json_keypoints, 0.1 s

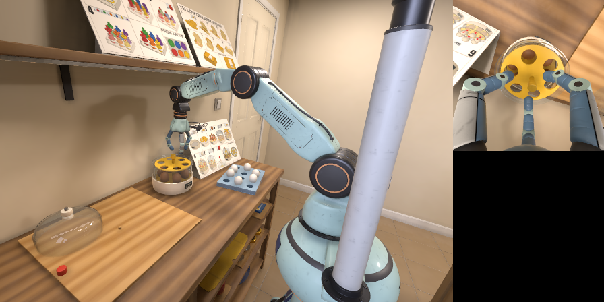R 643 -93 201, 3 0 -100, 17 99 0, 56, tips 0 -36 146, 31 18 146, -31 18 146. Base. Camera 21 619 540, 43 -83 -34, -87 -49 8
{"arm": {"points": [639.8, -92.6, 321.2, 637.1, -130.6, 201.2, 649.7, -55.4, 201.4], "thumb": [0.0, -36.5, 146.5], "index": [31.0, 18.2, 146.3], "middle": [-31.1, 18.1, 146.3]}, "base": [0.0, 0.0, 0.000]}

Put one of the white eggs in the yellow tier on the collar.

{"arm": {"points": [594.1, -121.9, 322.2, 592.1, -160.3, 202.2, 604.9, -84.3, 202.4], "thumb": [0.0, -36.4, 146.6], "index": [31.7, 18.6, 146.3], "middle": [-31.7, 18.5, 146.2]}, "base": [0.0, -0.2, 0.000]}
